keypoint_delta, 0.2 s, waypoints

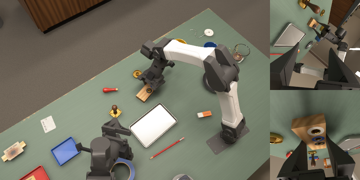R 93 967 509, -33 86 -40, 79 1 -62, 48. L -56 831 263, 41 46 79, -10 -84 54, 75. Camera 982, 2 89 45, 100 -2 0

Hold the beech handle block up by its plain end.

R500500500508500494492500506 L500500500502511493499489507
